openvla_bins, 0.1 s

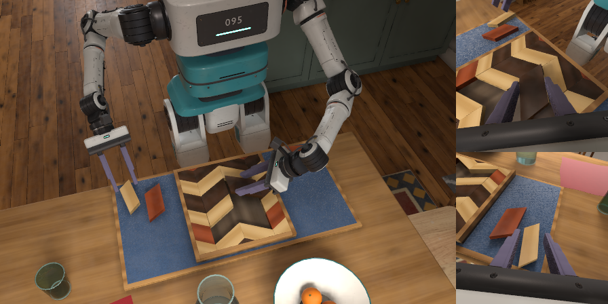R -310 98 1285, 36 93 4, -88 36 -30, 49. L 45 94 1283, -70 31 65, 23 -76 61, 53. Base. Camera 1105, -1 -65 -76

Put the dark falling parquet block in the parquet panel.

130 132 128 128 128 128 98 127 128 129 130 129 129 87 128 128 128
